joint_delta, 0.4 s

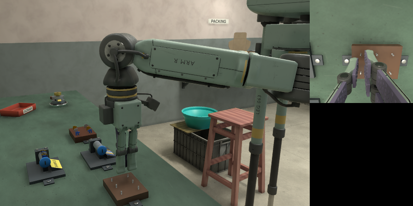R joints -25 99 83 80 82 98 142, 788 -159 874, 0 0 -100, 32 95 0, 9. Torso joints 583. Camera 1151 274 1158, -71 -66 -25, -68 73 0

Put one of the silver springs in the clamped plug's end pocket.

R498493506506505492497501
